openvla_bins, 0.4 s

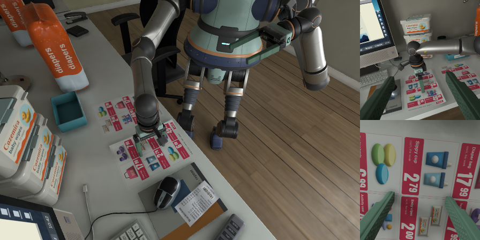R -104 104 723, -4 64 77, -86 37 -35, 80. L 182 -200 581, -89 45 -4, -37 -68 63, 80. Camera 645, 4 -63 -77

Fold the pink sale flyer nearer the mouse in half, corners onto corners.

128 129 129 128 128 128 255 128 128 128 128 128 128 255
